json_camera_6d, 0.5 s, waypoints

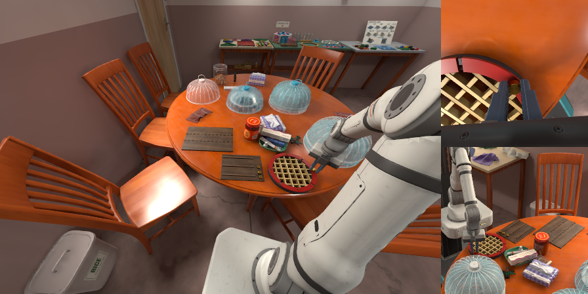R 430 100 667, 0 69 73, 73 50 -47, 15. Camera 597, 0 -68 -73
{"arm": {"position": [0.430, 0.100, 0.667], "rotation": [0.683, -0.530, 0.503, 0.731, 0.499, -0.466], "gripper": 0.015}}

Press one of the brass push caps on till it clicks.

{"arm": {"position": [0.430, 0.093, 0.660], "rotation": [0.683, -0.531, 0.502, 0.731, 0.499, -0.466], "gripper": 0.030}}
